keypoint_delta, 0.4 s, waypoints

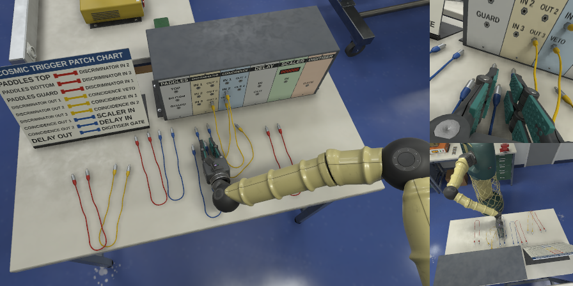R -5 958 449, -26 33 91, 96 1 28, 22. Camera 989, 2 90 44, 100 -2 0

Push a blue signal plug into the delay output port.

R500501499522501506480501494
